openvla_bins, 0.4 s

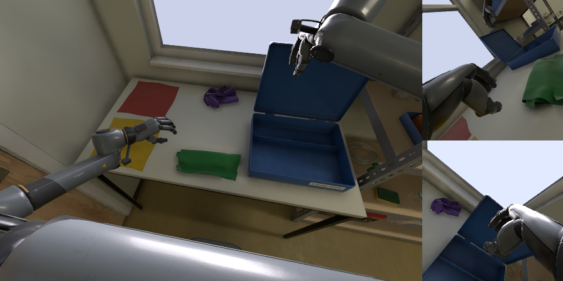R 255 -221 537, 0 54 84, 16 -83 53, 36, tips 17 21 123, 26 73 124, 6 74 125, -15 74 121. L -172 -21 726, 49 20 85, -68 69 24, 36, tips 17 -21 124, 26 -73 125, 6 -73 124, -15 -73 121. Base. Head 10 56. Camera 1476, 0 -56 -83

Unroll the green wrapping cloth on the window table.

92 177 153 126 127 126 95 128 128 128 128 128 128 128 128 128 128 128 128 132 144 117 114 93 112 95 128 128 128 128 128 128 128 128 128 128 128 128 128 128 128 128 128
